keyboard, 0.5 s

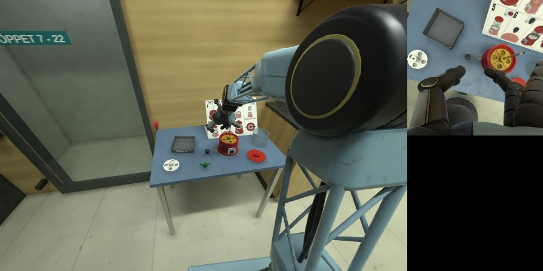R 81 458 713, -15 87 46, 92 -5 39, 41, tips 0 -33 175, 30 125 157, 0 31 178, -30 125 157. Base. Head -6 35. Camera 702, 0 58 81, 100 0 0

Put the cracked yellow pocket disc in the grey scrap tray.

> d74 r28 w78 i1 q2
